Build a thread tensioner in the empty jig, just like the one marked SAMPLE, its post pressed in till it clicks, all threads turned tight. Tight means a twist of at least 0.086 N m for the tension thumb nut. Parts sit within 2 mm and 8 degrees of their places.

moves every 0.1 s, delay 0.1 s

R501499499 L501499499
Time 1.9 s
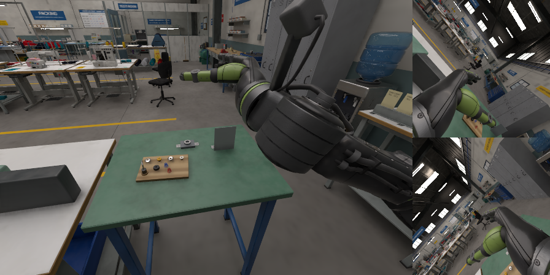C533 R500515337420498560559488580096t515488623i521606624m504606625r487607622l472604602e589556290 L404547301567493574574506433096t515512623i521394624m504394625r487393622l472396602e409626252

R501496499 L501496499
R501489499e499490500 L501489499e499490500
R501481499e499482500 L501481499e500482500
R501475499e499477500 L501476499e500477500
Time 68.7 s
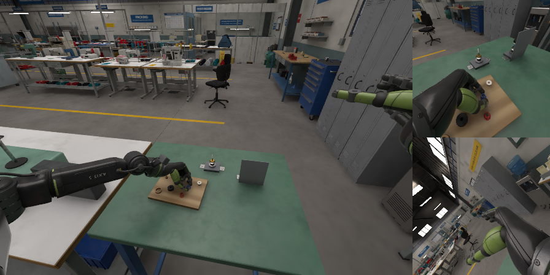C533 R572523326467498594594489533096t515488623i521606624m504606625r487607622l472604602e626563251 L482627359551583477458500409004t515467624i516441625m506457574r490460566l478461560e391572299

Lt500500499i500499500
Lt500497499i500503499m500500498r500500498l501500498
Lm500500497r500500497
Lt500496499i500504499m500500497r500500497l501500497
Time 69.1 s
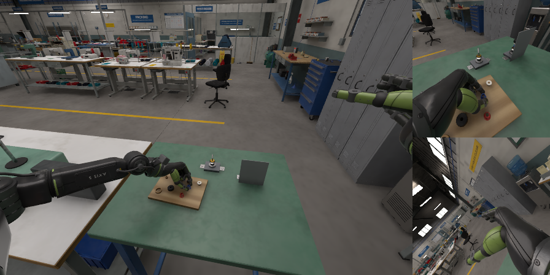C533 R572523326467498594594489533096t515488623i521606624m504606625r487607622l472604602e626563251 L482626359551583477458500409003t515466624i516441625m506456574r490460566l478461559e392572299

Lm500500497r500500497
Lm500500497r500499498l500499498
Lr500499498
hold
L500498499
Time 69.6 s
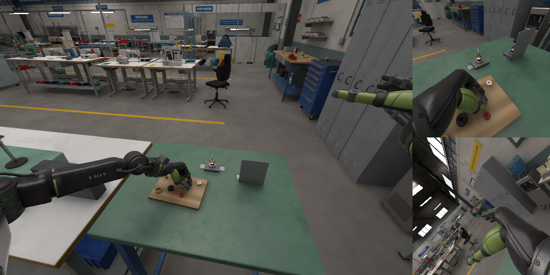C533 R572523326467498594594489533096t515488623i521606624m504606625r487607622l472604602e626563251 L482626359551583477458500409002t515466624i516442625m506456569r490459561l479460556e391572299

L500494499
L500490499
L501485500
L502479502500499500500
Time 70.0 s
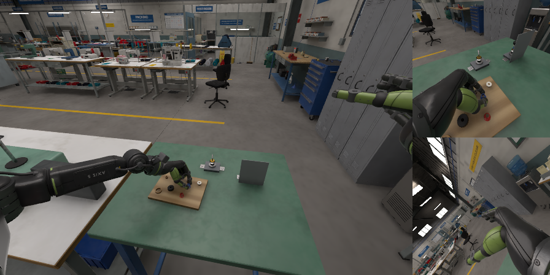C533 R572523326467498594594489533096t515488623i521606624m504606625r487607622l472604602e626563251 L482624359551583477459500409002t515466624i516442625m506456569r490459561l479460555e391571298

L505468507500498500500
L508462513500497500500
L515466524500494500500e516487517
L520476534500492500500
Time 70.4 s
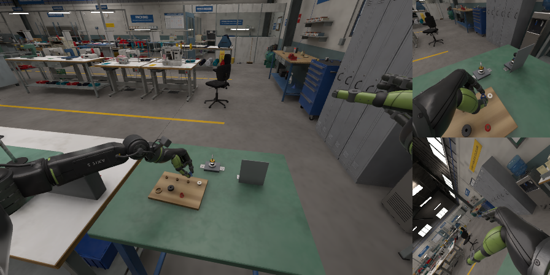C533 R572522326467498594594489533096t515488623i521606624m504606625r487607622l472604602e626563251 L485611364552583479462500407002t515466624i516442625m506456569r490459561l479460555e392568300

L523486541500491500500
L524493543501490500500
L523498540501490500500
L521500536501490500500
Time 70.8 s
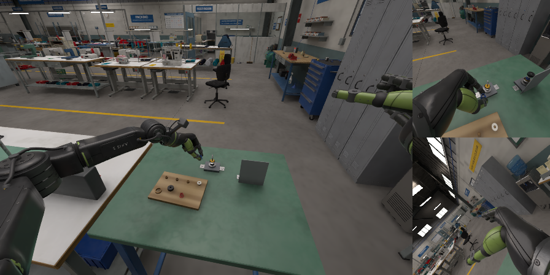C533 R572523326467499594594489533096t515488623i521606624m504606625r487607622l472604602e626563251 L495606382554583486475500403002t515466624i516442625m506456569r490459561l479460555e405565311

L516503526501493500500
L512505515501495500500
L506506507
L503505502
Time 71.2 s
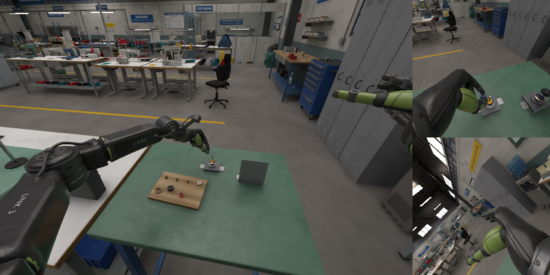C533 R571523326467498594594489533096t515488623i521606624m504606625r487607622l472604602e625563251 L501608392555583491484500401002t515466624i516442625m506456569r490459561l479460555e416566317

hold
hold
hold
hold
Lt501497500l500500499
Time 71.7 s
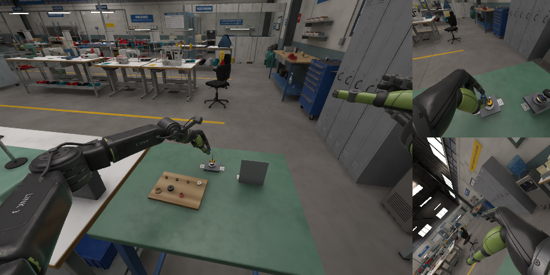C533 R571523326467498594594489533096t515488623i521606624m504606625r487607622l472604602e626563251 L502609393555583491484500401002t515466624i516442625m506456569r490459561l479460555e418567317

hold
hold
hold
Lt501496499i501504499
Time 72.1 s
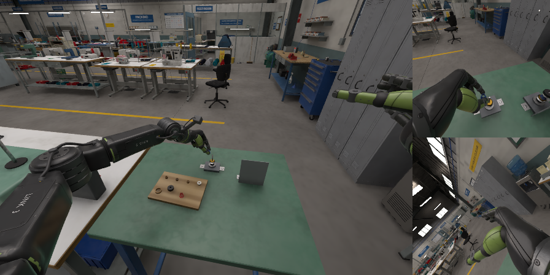C533 R571523326467498594594489533096t515488623i521606624m504606625r487607622l472604602e626563251 L502609393555583491484500401002t515466625i516442625m506456569r490459561l478460555e418567317

L502498498
L504498497
L506498497
L505499497
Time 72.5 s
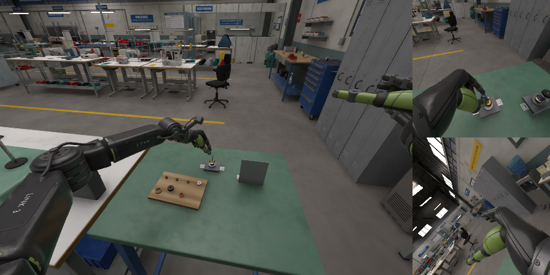C533 R571523326467498594594489533096t515488623i521606624m504606625r487607622l472604602e626563251 L503609392555583491484500401002t516466625i516443625m506456569r490459561l478460555e418567317

L505499497
L504498497
L505498497
L505499497
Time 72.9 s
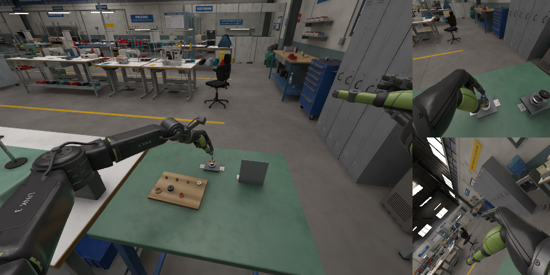C533 R571523326467498594594489533096t515488623i521606624m504606625r487607622l472604602e626563251 L505609391555583491484500401002t516466625i516443625m506456569r490459561l478460555e419566318

L503501498
L500503499
L499504499
L499504499
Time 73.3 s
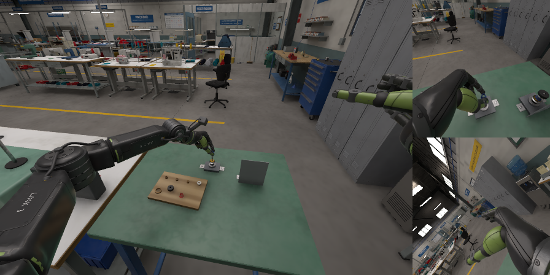C533 R571523326467498594594489533096t515488623i521606624m504606625r487607622l472604602e625563251 L506610391555583491484500401002t516466625i516443625m506456569r490459561l478460555e420567318

L499505499
L500505499
L500505498
L499504499
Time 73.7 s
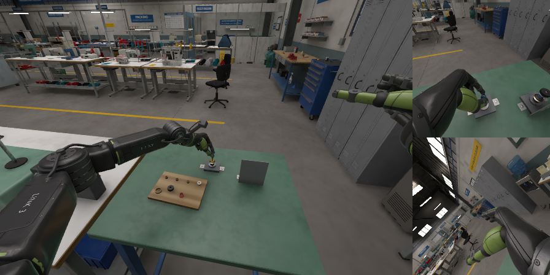C533 R571523326467498594594489533096t515488623i521606624m504606625r487607622l472604602e626563251 L506612391555583491484500401002t516466625i516443625m506456569r490459561l478460555e420568318

L499503499
L500503499
L500503499
L499504499
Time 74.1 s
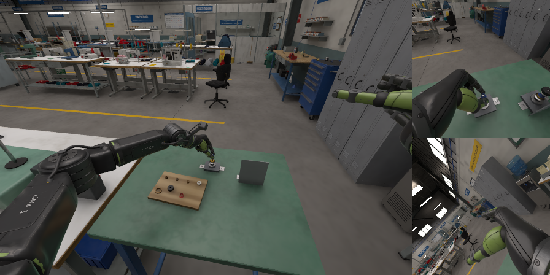C533 R571523326467498594594489533096t515488623i521606624m504606625r487607622l472604602e626563251 L506614391555583491484500401002t516466624i516442625m506456569r490459561l478460555e420569318

L500504499
L500504498
L500503498
L499503499
